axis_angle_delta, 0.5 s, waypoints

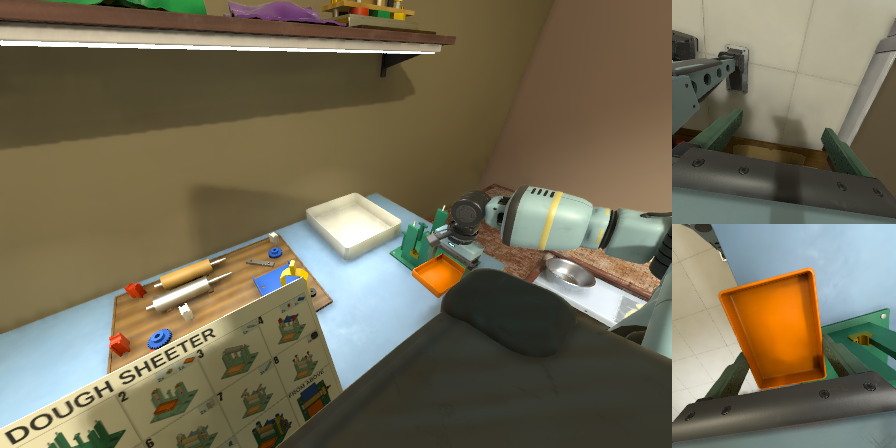R 296 -561 952, 0 0 -100, 100 -6 0, 96. L 13 323 417, -1 0 -100, 2 100 0, 110. Base. Camera 109 -49 1440, 67 -46 -59, -57 -82 0

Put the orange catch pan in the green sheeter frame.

right position: -0.8 -10.2 -3.0; rotation: -0.15 0.01 0.99 2.1; gripper: 9.0
left position: 0.0 0.0 0.0
base: 0.0 0.0 0.0
